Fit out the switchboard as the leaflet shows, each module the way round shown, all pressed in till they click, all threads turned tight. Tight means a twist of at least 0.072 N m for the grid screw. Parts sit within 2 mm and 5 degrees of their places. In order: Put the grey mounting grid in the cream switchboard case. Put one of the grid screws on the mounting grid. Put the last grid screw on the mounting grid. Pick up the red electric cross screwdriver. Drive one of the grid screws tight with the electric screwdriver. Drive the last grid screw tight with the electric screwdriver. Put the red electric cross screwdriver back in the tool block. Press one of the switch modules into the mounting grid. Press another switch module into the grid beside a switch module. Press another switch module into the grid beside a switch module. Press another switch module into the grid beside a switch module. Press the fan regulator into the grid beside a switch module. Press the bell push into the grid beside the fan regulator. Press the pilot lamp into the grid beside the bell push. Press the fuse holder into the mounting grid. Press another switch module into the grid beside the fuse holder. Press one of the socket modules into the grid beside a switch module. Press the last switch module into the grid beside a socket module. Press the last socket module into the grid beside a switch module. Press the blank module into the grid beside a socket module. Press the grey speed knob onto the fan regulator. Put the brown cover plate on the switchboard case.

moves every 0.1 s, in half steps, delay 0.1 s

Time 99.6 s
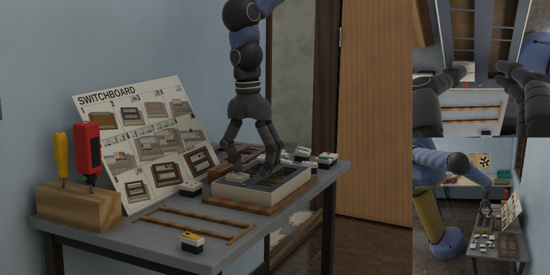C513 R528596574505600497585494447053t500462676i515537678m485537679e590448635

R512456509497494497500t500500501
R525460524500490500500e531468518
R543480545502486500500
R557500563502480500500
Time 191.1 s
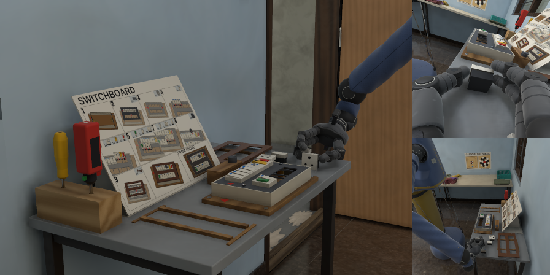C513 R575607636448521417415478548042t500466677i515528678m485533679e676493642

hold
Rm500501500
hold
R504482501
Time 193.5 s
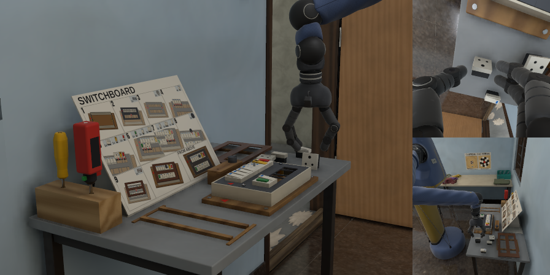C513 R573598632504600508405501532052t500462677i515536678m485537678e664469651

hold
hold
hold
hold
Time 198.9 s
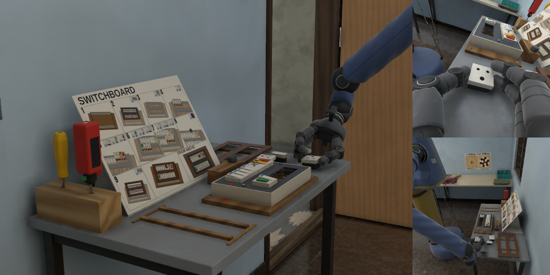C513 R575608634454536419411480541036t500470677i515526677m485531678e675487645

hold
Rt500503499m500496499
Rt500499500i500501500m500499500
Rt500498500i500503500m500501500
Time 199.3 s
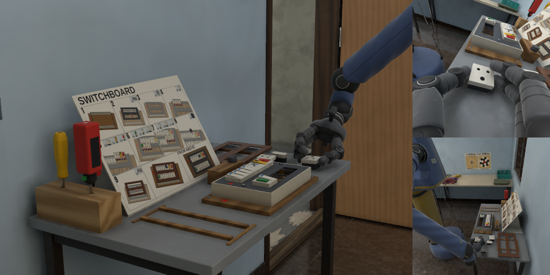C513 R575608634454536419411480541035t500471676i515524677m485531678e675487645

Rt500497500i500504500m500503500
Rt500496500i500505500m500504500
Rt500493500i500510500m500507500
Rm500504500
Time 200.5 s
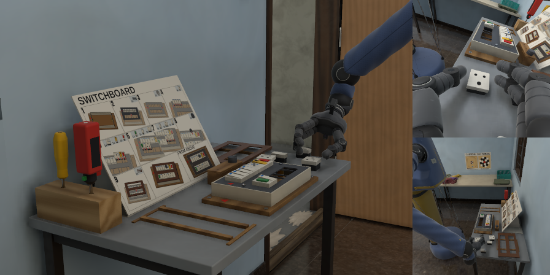C513 R576602636455537419411480540053t500461677i515537678m485537679e677484646

R495484497522476495500
R494490492528468494500e429476514
R494490492535460492500e423482511
R494488490540454489500e422472510
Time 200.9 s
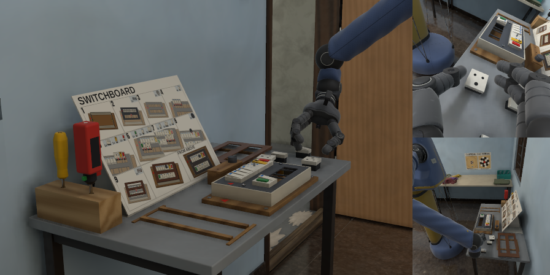C513 R575600636472553420404477519053t500461677i515537678m485537679e670476649

R493486488542450487500
R494488490544450490500
R494488490545450494500
R496490489544450498500
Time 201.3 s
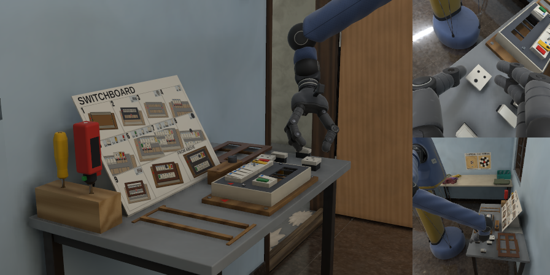C513 R575599635501577436404484479053t500461677i515537678m485537679e658468651

R496490491543450508500
R498492489541452516500
R498490489540452520500
R500490490538452521500e522478503
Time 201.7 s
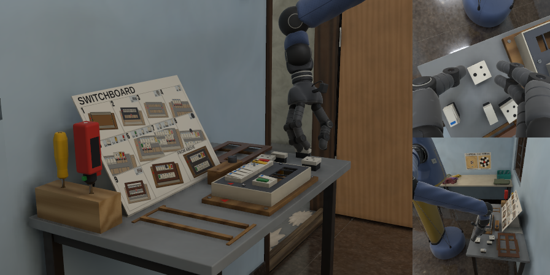C513 R575598634512593465419488443053t500461677i515537678m485537679e657461652

R498492489538454521500e531486501
R500494490536458521500e535494500
R500494492527466517500e531500499
R501494494518478510500
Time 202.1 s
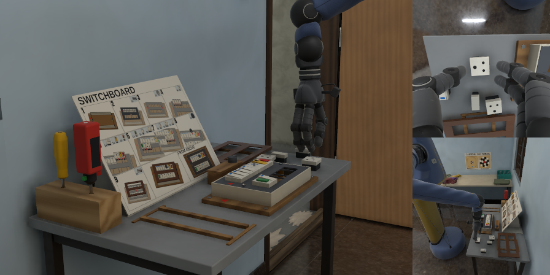C513 R574597633503600494444497417053t500461677i515537678m485537679e663457652

R503496495511490505500
R501498496503496503500
hold
hold
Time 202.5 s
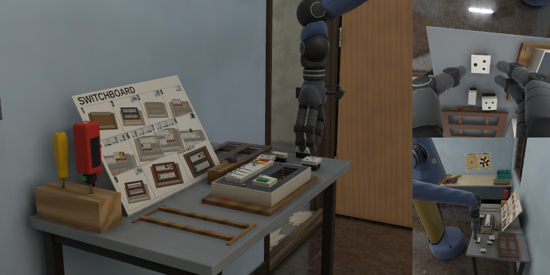C513 R574597633500600500451500413053t500461677i515537678m485537679e666457652

R500520498
R500544500500498500500
R502546500
R500532500
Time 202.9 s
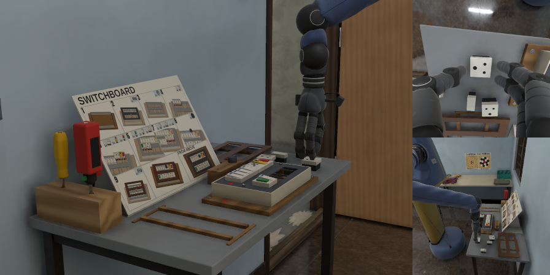C513 R574603634500600500452500413053t500461677i515537678m485537679e665460652

R502516499
hold
R501496496
hold
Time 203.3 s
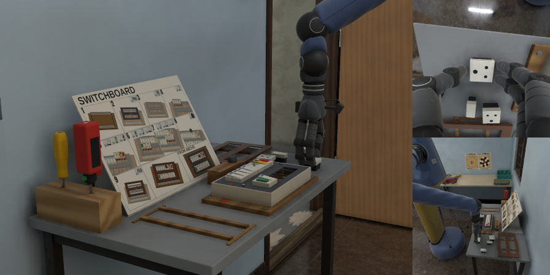C513 R574607634500600500452500413053t500461677i515537678m485537679e663462652

Rt500504500i500496500m500495499
Rt500505500i500495500m500494499
Rt500505500
Rt500505500i500495500m500495500
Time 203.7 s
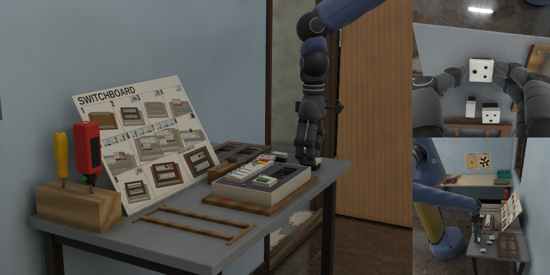C513 R574607634500600500452500413048t500464677i515535678m485534678e663462652

Rt500505500i500495500m500496500
Rt500501500i500495500m500501500
Rt500502500i500499500m500499500
Rt500505498i500497499m500497499
Rt500509497i500495498m500494498
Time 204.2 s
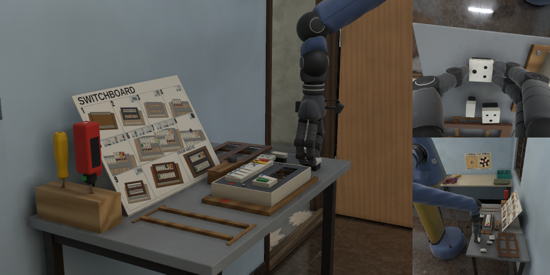C513 R574607634500600500452500413043t500466677i515531678m485532678e663462652

hold
R500492498t500508498i500494498m500494499
R497474493500498500500
R493454486500492500500
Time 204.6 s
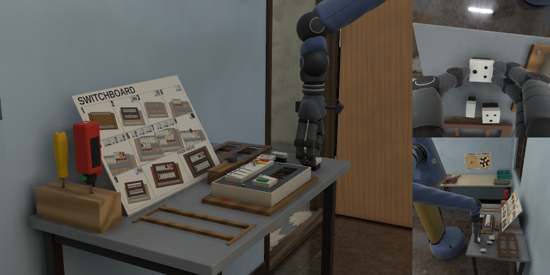C513 R574607634500600500452500413041t500468676i515531678m485531678e664462652

R483450469500478500500
R473458450500462500500e467484502
R461468431500448498500
R453472421500442498500
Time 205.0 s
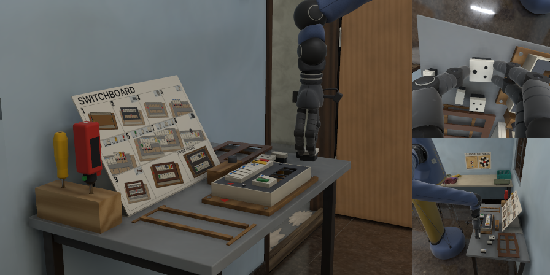C513 R570598627500600500467499406041t500468676i515531678m485531678e661458652

R449476414500438500500
R450476414500436500500
R452476415500436500500e427496495
R452474415500438500500e424494492
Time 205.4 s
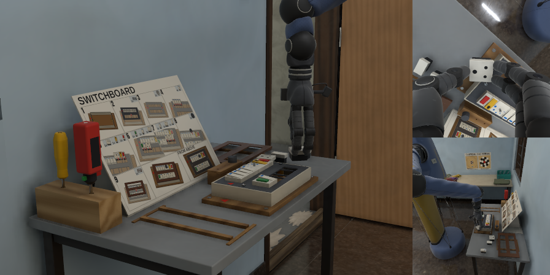C513 R560593610500600500512500401041t500468676i515531678m485531678e647458652

R450474414500438500500e417498486
R451476412498436500500e417498484
R452476417498438500500e418492483
R455478421500442500500
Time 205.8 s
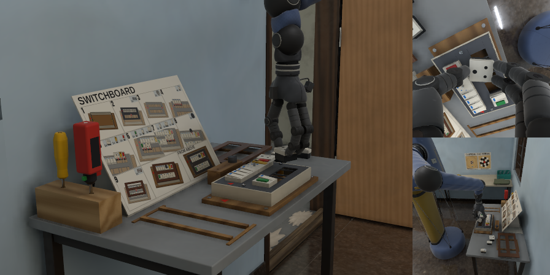C513 R549588592500600500557500418041t500468676i515531678m485531678e628457649

R463490432500452500500
R473504448500464500500
R485520470498478500500
R493528486498490501500
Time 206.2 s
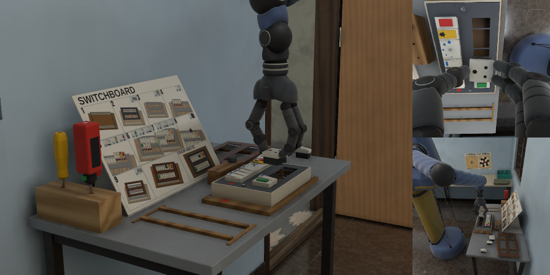C513 R542586579500600500581500442041t500468676i515531678m485531678e613457645

R499520496500498502500
hold
hold
hold
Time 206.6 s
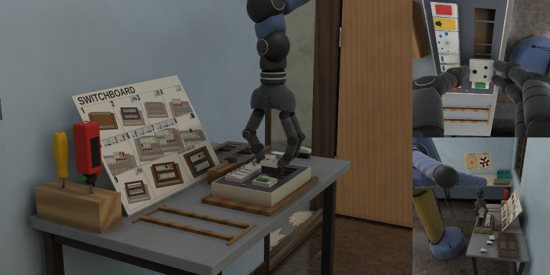C513 R540591577500600500585500448041t500468676i515531678m485531678e611460644

R501508496
R503518497
R503522497
R501524496
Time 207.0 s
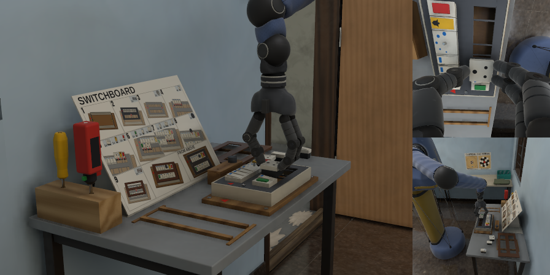C513 R540594576500600500585500448041t500468676i515531678m485531678e611461643

R501522496
R500518498e497508497
R500510498
hold
